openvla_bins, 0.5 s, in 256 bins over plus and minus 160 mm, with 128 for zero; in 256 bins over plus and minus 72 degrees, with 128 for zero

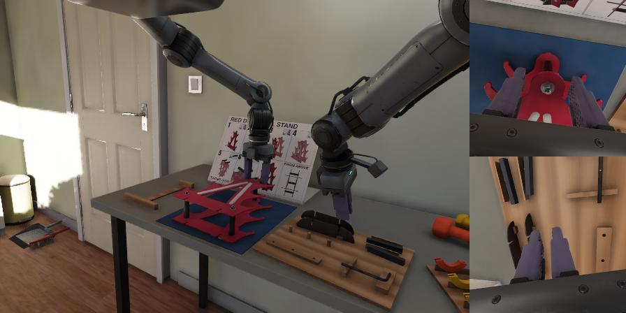R 257 129 704, 26 88 39, -56 47 -68, 14. L 75 76 1038, -4 97 24, 82 16 -55, 56. Base. Camera 400, 4 -97 -24

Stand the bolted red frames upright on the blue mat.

120 105 186 108 128 128 38 128 128 128 128 128 128 153 128 128 128
